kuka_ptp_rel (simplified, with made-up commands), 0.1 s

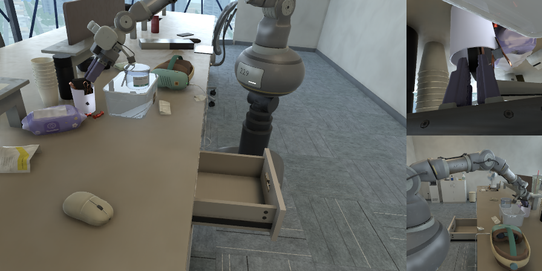R joints 16 72 1 50 15 20 -23, 806 -187 873, 62 -6 -78, 8 100 -2, 13. Torso joints 137. Camera 1158 752 1221, -61 -61 -51, -74 67 8

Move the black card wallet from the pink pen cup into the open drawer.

PTP_REL {A1 1.99, A2 0.85, A3 2.69, A4 -1.20, A5 0.54, A6 1.01, A7 -1.93}
GRIP(0.0)
